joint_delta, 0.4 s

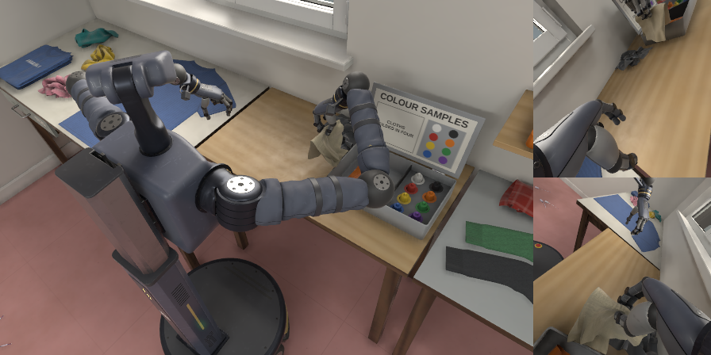R joints 73 43 -59 91 99 -86 -42, 534 -169 172, -1 -9 -100, 4 99 -9, 0, tips 16 42 123, 23 56 125, 6 56 124, -11 43 56, -22 42 51. L joints 97 79 -102 124 83 -48 9, 456 260 126, 0 -1 -100, -78 63 -1, 60, tips 15 -9 125, 23 -84 125, 6 -84 125, -10 -40 66, -22 -39 60. Torso joints 601. Base. Camera -259 -649 1006, 47 47 -75, 61 -79 -11

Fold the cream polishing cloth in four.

R513471485513474495541500t501515494i499492497m500494497r500500500l500500500 L494532500505502502485501t500499500i500500500m500501500r499500500l501500499 B500500500
